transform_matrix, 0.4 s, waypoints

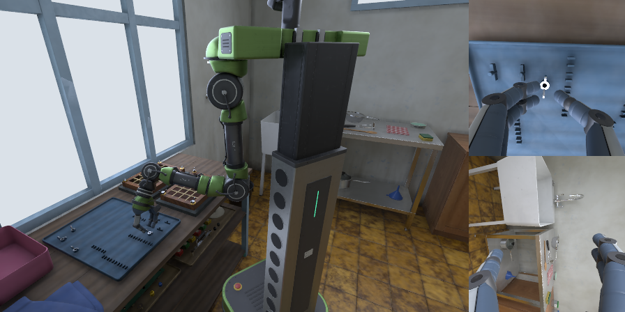R 432 -609 306, 65 -71 -28, 19 -21 96, 126, tips 0 -75 146, 12 74 147, -12 74 147. L 218 535 51, 0 0 -100, -51 86 0, 20, tips 0 19 146, 12 -18 146, -12 -18 146. Base. Camera -654 619 721, 79 -46 -40, -51 -86 -1
right matrix: 0.741 0.185 0.646 0.432 0.672 -0.207 -0.711 -0.609 0.002 0.961 -0.278 0.306; gripper: 0.126; thumb: 0.000 -0.075 0.146; index: 0.012 0.074 0.147; middle: -0.012 0.074 0.147
left matrix: -0.862 -0.507 0.002 0.218 -0.507 0.862 0.002 0.535 -0.002 0.001 -1.000 0.051; gripper: 0.020; thumb: 0.000 0.019 0.146; index: 0.012 -0.018 0.146; middle: -0.012 -0.018 0.146
base: 0.000 0.000 0.000

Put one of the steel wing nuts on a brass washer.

right matrix: 0.741 0.185 0.646 0.433 0.672 -0.206 -0.712 -0.609 0.001 0.961 -0.277 0.306
left matrix: -0.870 -0.492 -0.008 0.217 -0.492 0.870 0.003 0.534 0.006 0.006 -1.000 0.023; thumb: 0.000 0.019 0.145; index: 0.012 -0.019 0.146
